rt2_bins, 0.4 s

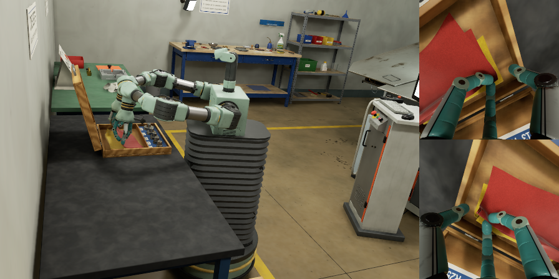R 615 9 60, 21 -9 -97, -22 97 -13, 26, tips 0 -48 146, 9 2 143, -6 -1 142. L 564 208 60, 14 18 -97, -27 95 14, 26, tips 0 48 147, 5 3 141, -9 -1 143. Base. Camera 383 1931 761, -14 -92 -36, -99 11 10

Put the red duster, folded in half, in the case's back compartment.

0 141 132 118 128 127 128 235 128 128 128 128 128 128 128 128 128 141 132 117 130 124 128 236 128 128 128 128 128 128 128 128 128 128 128 128
